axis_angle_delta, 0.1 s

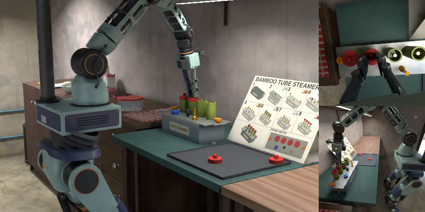R 608 168 973, 20 3 -98, 14 -99 0, 25. Base. Camera -650 -1540 1283, 53 83 -17, 84 -54 -1

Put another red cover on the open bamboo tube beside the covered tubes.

position: -0.1 -0.2 1.8
base: 0.0 0.0 0.0
